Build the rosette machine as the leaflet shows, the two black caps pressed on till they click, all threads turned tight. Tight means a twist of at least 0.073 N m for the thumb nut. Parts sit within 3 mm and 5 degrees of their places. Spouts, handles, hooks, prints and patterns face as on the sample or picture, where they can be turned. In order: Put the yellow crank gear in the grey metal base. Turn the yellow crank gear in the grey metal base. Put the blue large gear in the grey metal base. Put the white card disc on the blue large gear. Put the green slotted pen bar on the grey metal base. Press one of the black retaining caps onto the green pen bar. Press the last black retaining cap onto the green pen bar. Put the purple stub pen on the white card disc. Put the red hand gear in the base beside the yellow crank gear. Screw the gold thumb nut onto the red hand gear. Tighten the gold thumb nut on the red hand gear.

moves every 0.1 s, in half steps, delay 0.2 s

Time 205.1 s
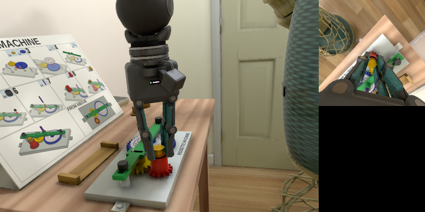C517 R494546351500600500402500480021e534425446

hold
hold
hold
R500500500500500500500
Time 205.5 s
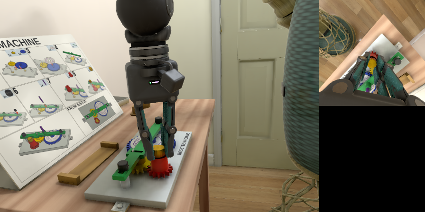C517 R494546351500600499402500482021e534425446

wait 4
R500500502502478500511
R500502504502456500500e479522521
R500502504500438500500
R500500502500422500500e462542540
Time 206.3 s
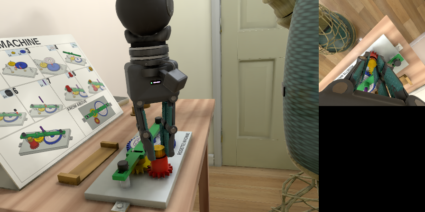C517 R494546352500600500404500471025e533426446

R500498498500408500500
R500500498500400498500e458556542
R502500500500396500500e458560540
R500500500500396500500
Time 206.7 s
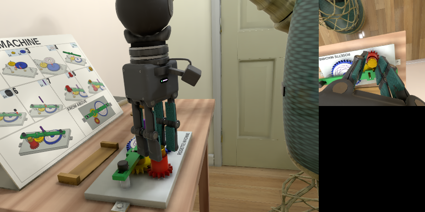C517 R494546352500600500440500420032e526434454

R500500498500396500500e467556529
R500500498500396500500e467560529
R500500500500398500500e471556525
R500498500500398500500
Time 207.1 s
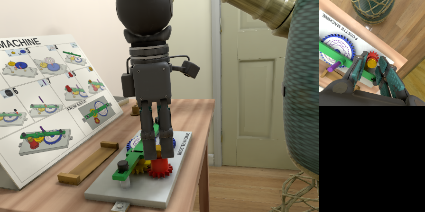C517 R494546352500600501515500401032e517447462

R502500498500396500500e477550519
R500500500500396500500e477554517
R500502500500404500500
R500500500500414500500e484538511
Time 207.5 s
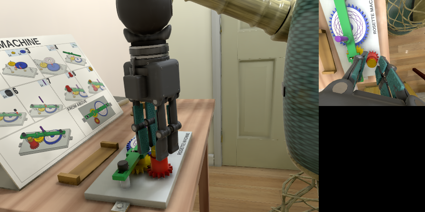C517 R494546352500600501581500442032e512458467

R502498498500432500500
R500502500500456500484e492522504
R500500500500492500500
R500500500500530500500
